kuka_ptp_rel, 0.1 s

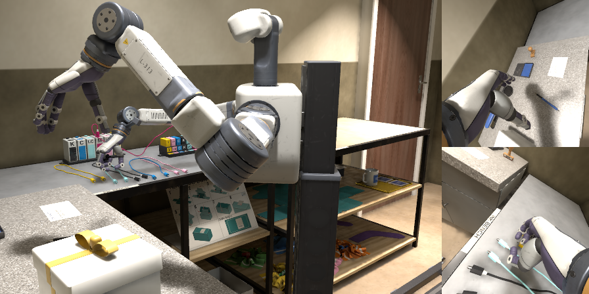R joints 71 46 -70 87 93 -60 -8, 601 -159 38, -16 15 -98, 69 73 0, 9, tips 18 29 107, 18 65 108, 6 43 74, -10 40 66, -21 39 59. L joints 98 88 -53 108 91 -98 20, 420 460 315, 0 0 -100, -100 0 0, 96, tips 15 12 123, 21 -106 124, 4 -106 125, -13 -107 122, -28 -104 102. Torso joints 576. Base. Camera 38 1239 458, 11 -97 -22, -99 -12 0

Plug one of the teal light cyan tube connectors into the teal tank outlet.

R: PTP_REL {A1 -0.24, A2 -0.01, A3 -0.34, A4 0.50, A5 -1.02, A6 0.58, A7 0.90}
R: GRIP(9.8)
